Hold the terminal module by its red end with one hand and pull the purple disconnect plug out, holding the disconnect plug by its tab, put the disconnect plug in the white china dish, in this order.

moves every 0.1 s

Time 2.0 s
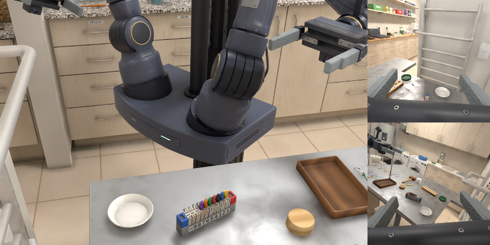C534 R430561454566507425433461437110e438525552 L548565401420507440440500580110e555529495

R500500500500500500460 L500500500500500500460
R505503497501499501460 L499503499501500499460
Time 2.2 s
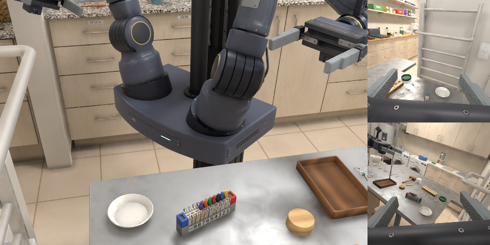C534 R430561454566507425433461437110e438525552 L548566401420507440440500580110e555529495

R513507492503498503460 L497509498502500497460
R525513485507496507460 L493517495504501494500
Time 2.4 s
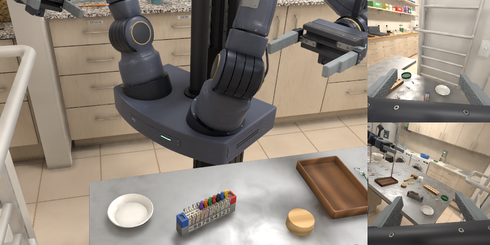C534 R432562453567510427435461435093e437525552 L548567401421509440440500580110e555528495

R536519478510495510460 L491525493506501492500
R545525473512493512460 L488533490507501489460
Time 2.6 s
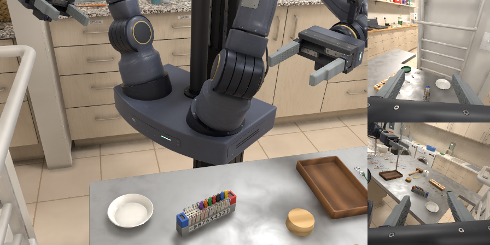C534 R442567447569522431441461429058e437525551 L545573399421518441440500580076e554528493

R550528470513492513460 L486539489509501487467
R551529468514491514500 L483543488510502485500
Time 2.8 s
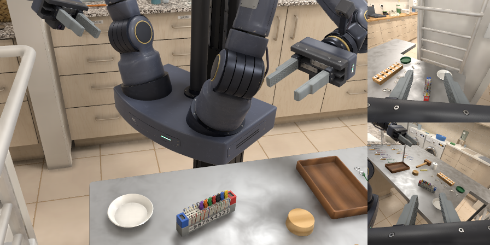C534 R449572443570531436447463424037e434525548 L543580397422526443441501581054e554526489

R549530467514491515500 L483545487511502484500
R546530466513490514500 L484546488510502485500
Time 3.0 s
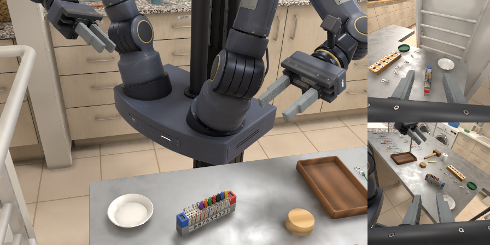C534 R459578436570544445456465417026e430525541 L539589395425538447443501582050e553525485

R545531463513489514500 L484546488510502485500
R542532462512489513500 L484544489510502485500
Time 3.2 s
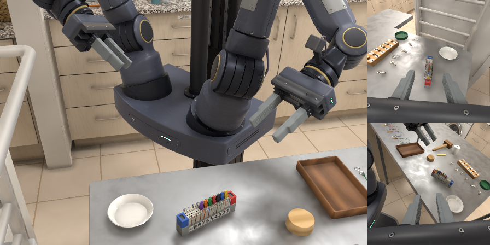C534 R471586427569558457469471410026e427526529 L535601391430552452444501583050e554524479

R540532461511488513500 L485543489510501484500
R537533459511487512500 L486541490510501485500
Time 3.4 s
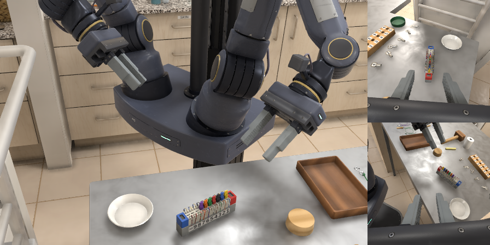C534 R477591421568565466477474406026e427527514 L533608389434561456445501583050e554523474

R533533458511486512500 L489535491508501488500
R530533458510486511500 L491526493506501491500
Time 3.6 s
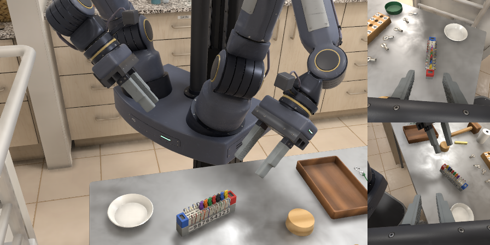C534 R486599410564575481492482402026e431532498 L530617387441571462446500584050e554523468

R528533457509485510500 L493519496505501493500
R525532458509485509500 L496511498503501495500
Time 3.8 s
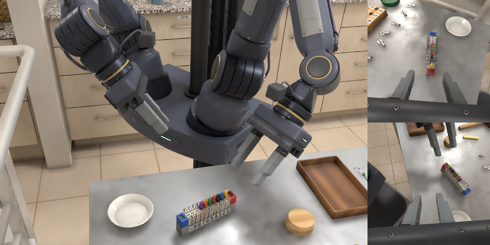C534 R492606401560580493504489401026e437539483 L528621386444575465447500585050e555523464

R522529461508487508500 L499504500
R518523467506489507500
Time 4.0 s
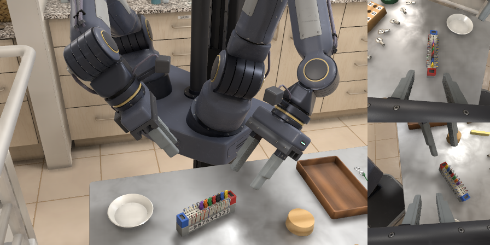C534 R496612393555583504513495401026e445549469 L528621385444575465447500585050e555523462

R514518474504491506500
R509513482503493504500
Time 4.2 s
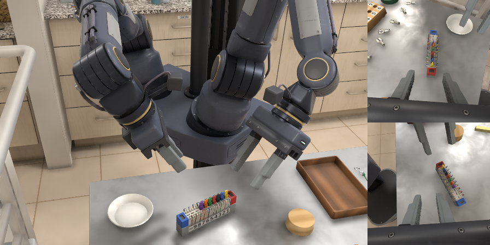C534 R499616388551585510520499402026e452559460 L529621386444575465447500585050e555523463

R504506492
R501501498
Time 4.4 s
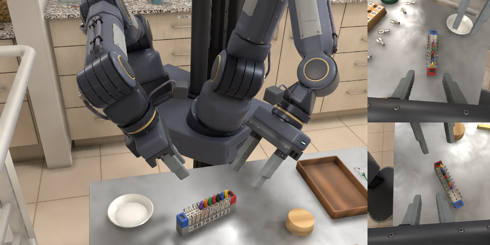C534 R500617386550586512522500402026e456565457 L529621385444575465447500585050e555523463

hold
hold
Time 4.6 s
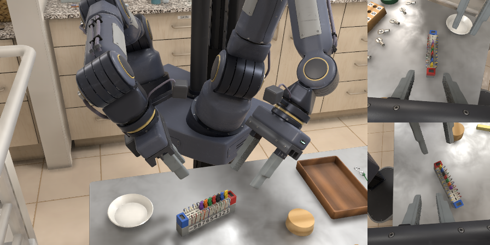C534 R500617386550586511522500402026e456565457 L528621386444575465447500585050e555523463

L500500501
hold
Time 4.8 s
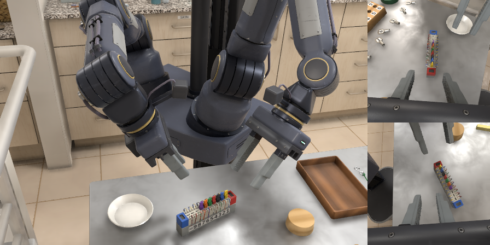C534 R500617386550586511522500402026e456565457 L529621386444575465447500585050e555523463

R500498503
hold
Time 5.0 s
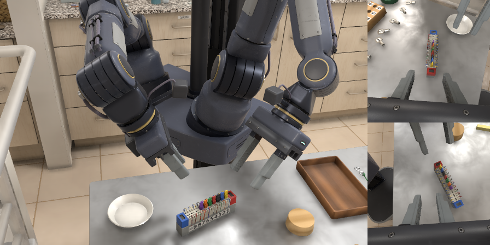C534 R500617386550586511522500402026e455565457 L528621386444575465447500585050e555523463

hold
hold
L497506502500500500490
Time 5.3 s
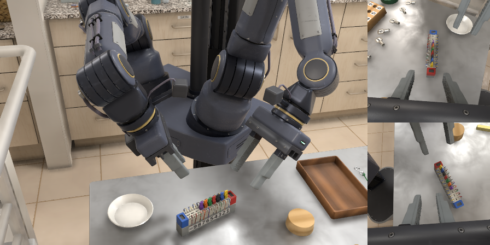C534 R500617386550586511521500402026e455564457 L528621386444575465447500585050e555523463

L495514503
L492523501
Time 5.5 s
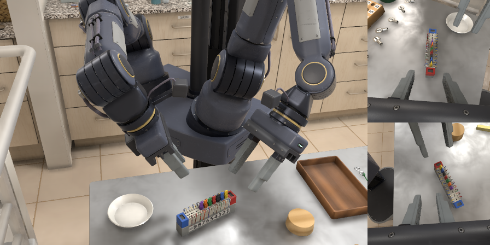C534 R500617387550586511521500402026e455564457 L527624386444575465447500585050e555523460

L490526498
L491525497
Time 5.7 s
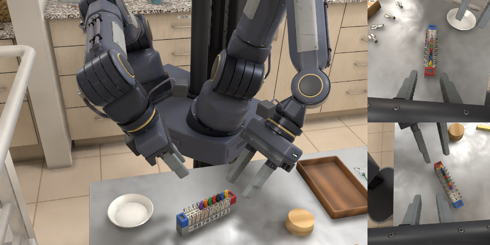C534 R500617386550586511521500402026e455564457 L525630385444575465447500585040e555523454

L493520498
L495514499
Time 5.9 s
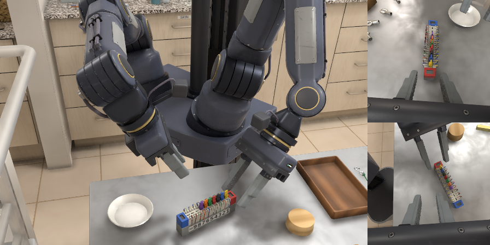C534 R500617386550586511521500402026e455564457 L524634384444575465447500585040e555524448

L496509499
L498504500
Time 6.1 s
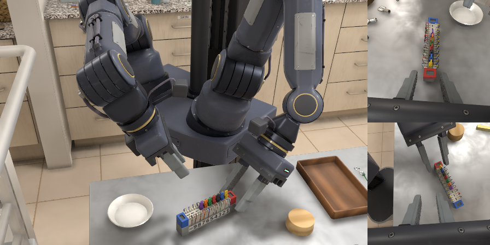C534 R500617386550586511521500402026e455564457 L523636384444575465447500585040e554525445

hold
hold
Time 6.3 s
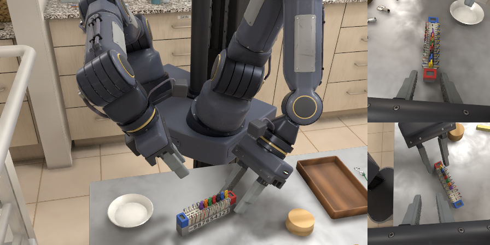C534 R500617386550586511521500402026e455564457 L523637384444575465447500585040e554525444

L500499501500500500460
hold
hold
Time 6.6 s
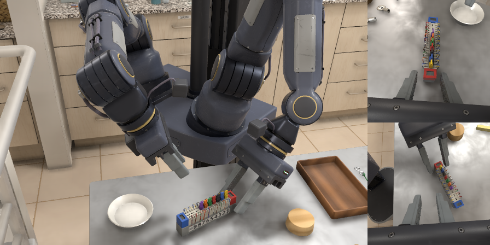C534 R500617386550586511521500402026e455564457 L523637384444575465447500585040e554525444

hold
hold
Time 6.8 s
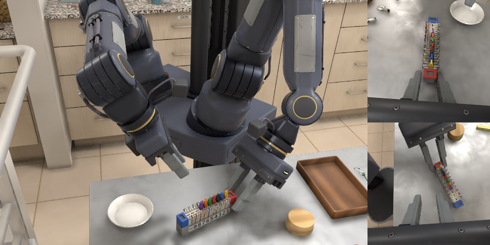C534 R500617386550586511521500402026e455564457 L523637384444575465447500585026e554525444

hold
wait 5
L500499502
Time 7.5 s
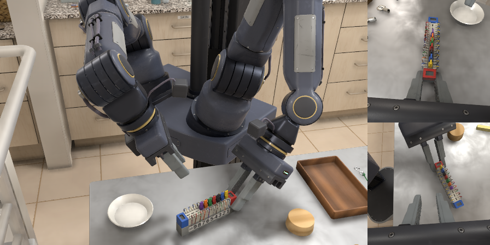C534 R500617386550586511521500402026e455564457 L523637384444575465447500585019e554525444

L500498503
hold
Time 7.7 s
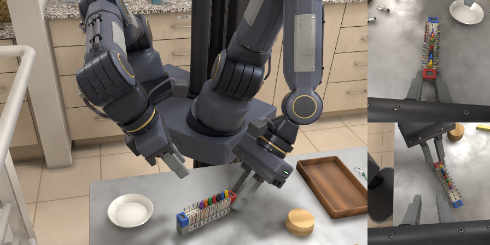C534 R500617386550586511521500402026e455564457 L523637384444575465447500585019e554525445

hold
hold
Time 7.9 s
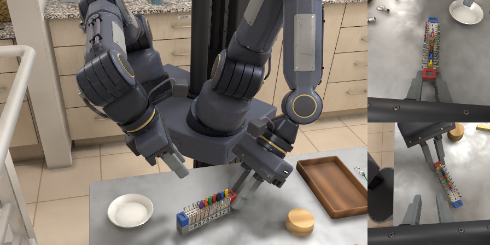C534 R500617386550586511521500402026e455564457 L523637384444575465447500585019e554525445

R501501500499500503488 L499499502500504500500
R503504498498500507500 L499499503500508500500
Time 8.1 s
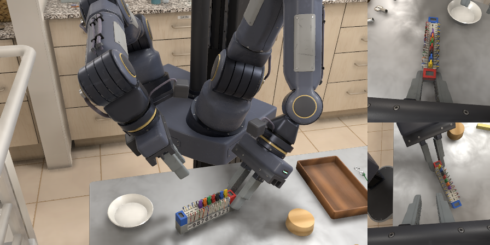C534 R500617386548587510521500402026e456564457 L523637385443576467450500587019e554525444

R506507496498500511500 L499499504500512500500
R507509496498501513500 L499499504500514500500
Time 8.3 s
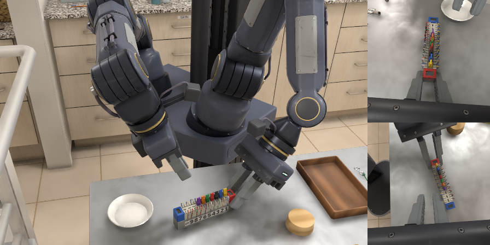C534 R501619385541591509521500402014e460565457 L523637385441576473458500591019e554525443

R508511495497501514500 L499499505500514500500
R507512495496500514500 L499499505500514500500
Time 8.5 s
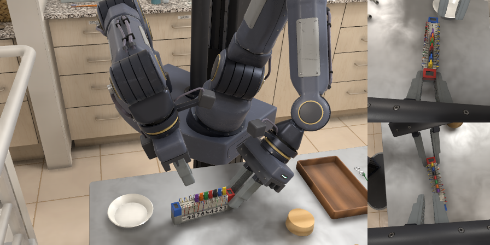C534 R502621384534594507521500402014e465567456 L522637386439576477465500594019e554526441

R504513497498500510500 L499499505500512500500
R501511499 L499499504500510501500
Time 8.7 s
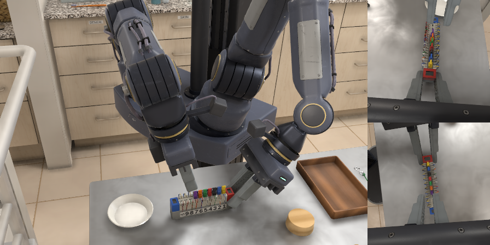C534 R504624383526597506521500402014e469569456 L522637387437576484475500597019e554526439

R500509501
R500506502499500500500 L500499502499502500500
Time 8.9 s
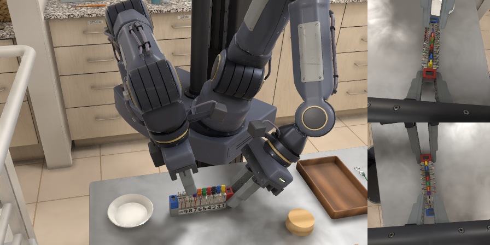C534 R503626383526597506521501402014e469569455 L522637387436575486478499598019e554527438

R500505502
R500504502
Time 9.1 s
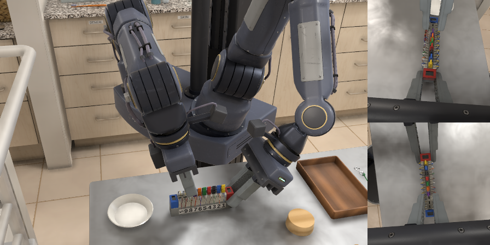C534 R504627383525597505521500402014e469569456 L522637387436576486479500598019e554527438

R500503501
hold
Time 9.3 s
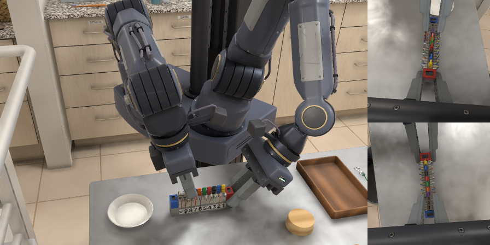C534 R504628383525597505521500402014e469569456 L522637387436576486479500598019e554527438

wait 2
R500499502 L498500501
R501499503500500500486 L497501500
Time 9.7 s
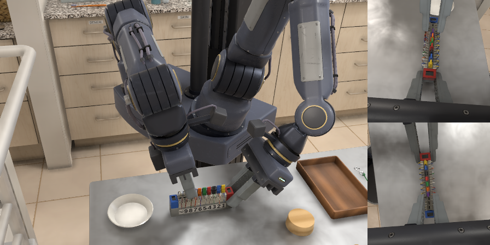C534 R504628383525597505521500402014e469569456 L522637387436575486479500598019e554527438

hold
L499501501
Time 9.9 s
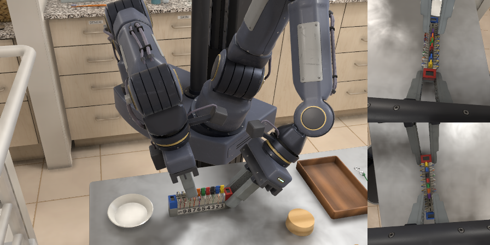C534 R504628383525597505521500402008e469568456 L522637387436575486479500598019e554527437

hold
L500501501
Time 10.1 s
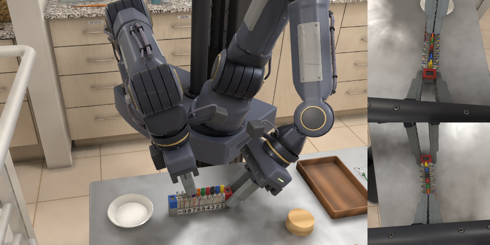C534 R504628383525597505521500402001e469568456 L522637387436575486479500598019e554527437

hold
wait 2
R500498501
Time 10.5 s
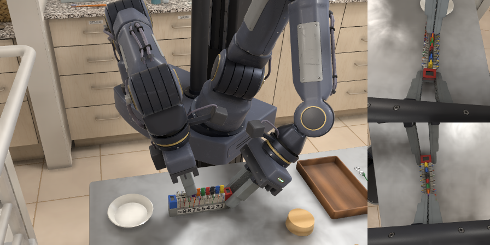C534 R504628383526597505521500402001e469568456 L522637387436575486479500598019e554527437

R500496501
R500494502
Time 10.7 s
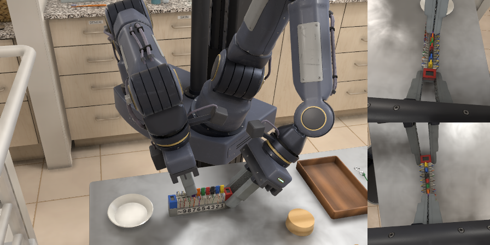C534 R504628383525597505521500402001e469569456 L522637387435575486479500598019e554527437

R500491502
R500488502
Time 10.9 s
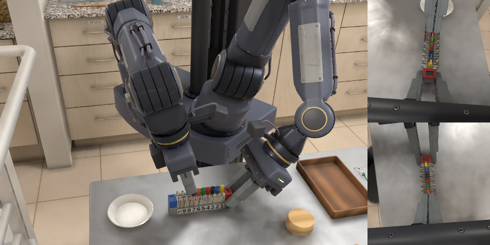C534 R504627383525597505521500402001e469568456 L521637387435575486479500598019e554527437

R500487502
R500489502
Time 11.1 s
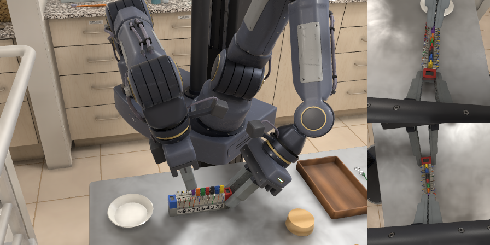C534 R504624383525597505521500402001e469568456 L521637387436575486479500598019e554527437

R500490501
R500491501
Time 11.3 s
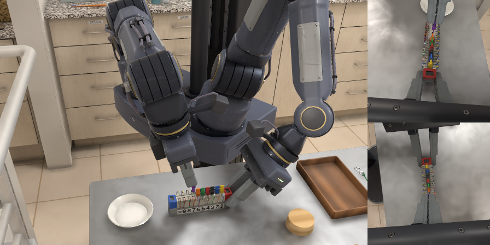C534 R504622383525597505521500402001e469568456 L521637387436575486479500598019e554527437

R500494502
hold
